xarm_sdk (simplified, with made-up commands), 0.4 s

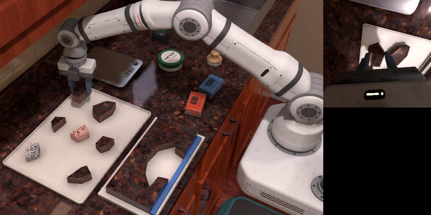R 733 184 75, -1 1 -100, -95 -32 0, 44. Camera 40 919 996, 33 -62 -71, -87 -49 2
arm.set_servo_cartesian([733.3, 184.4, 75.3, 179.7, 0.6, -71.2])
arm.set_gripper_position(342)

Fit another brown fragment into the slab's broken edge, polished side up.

arm.set_servo_cartesian([663.5, 206.0, 92.3, 179.8, 0.5, -42.3])
arm.set_gripper_position(268)
